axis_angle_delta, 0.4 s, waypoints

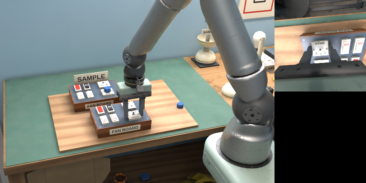R 297 -295 866, 0 0 -100, 100 0 0, 45. Base. Camera 618 704 1578, -27 -82 -51, -95 31 2

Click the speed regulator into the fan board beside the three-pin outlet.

position: 0.0 0.0 -1.7; rotation: 0.98 -0.12 0.13 0.2; gripper: 3.5
base: -0.1 0.0 0.0
